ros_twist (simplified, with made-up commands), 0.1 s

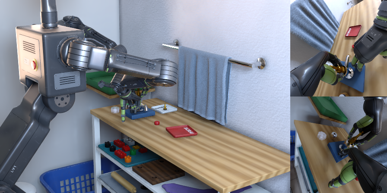R 389 7 35, 6 4 -100, 86 50 7, 92, tips 15 -7 124, 24 101 125, 6 100 125, -10 40 66, -21 39 60. L 483 61 105, 1 2 -100, -59 81 1, 20, tips 15 -29 124, 24 -65 125, 5 -64 125, -9 -41 57, -21 -41 52. Base. Camera -692 -1605 681, 57 78 -28, 81 -59 0

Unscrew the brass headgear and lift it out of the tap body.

right_twist: {linear: {x: 0.000, y: 0.000, z: 0.000}, angular: {x: 0.00, y: 0.00, z: 0.00}}
right_gripper: {position: 0.091}
right_thumb: {thumb_x: 0.000, thumb_y: 0.000, thumb_z: 0.000}
right_index: {index_x: 0.000, index_y: 0.000, index_z: 0.000}
right_middle: {middle_x: 0.000, middle_y: 0.000, middle_z: 0.000}
right_ring: {ring_x: 0.000, ring_y: 0.000, ring_z: 0.000}
right_little: {little_x: 0.000, little_y: 0.000, little_z: 0.000}
left_twist: {linear: {x: 0.000, y: 0.000, z: 0.000}, angular: {x: 0.05, y: -0.01, z: 1.21}}
left_gripper: {position: 0.006}
left_thumb: {thumb_x: 0.007, thumb_y: -0.019, thumb_z: -0.010}
left_index: {index_x: 0.000, index_y: 0.000, index_z: 0.000}
left_middle: {middle_x: 0.000, middle_y: 0.000, middle_z: 0.000}
left_ring: {ring_x: 0.000, ring_y: 0.000, ring_z: 0.000}
left_little: {little_x: 0.000, little_y: 0.000, little_z: 0.000}
cmd_vel: {linear: {x: 0.000, y: 0.000}, angular: {z: 0.00}}
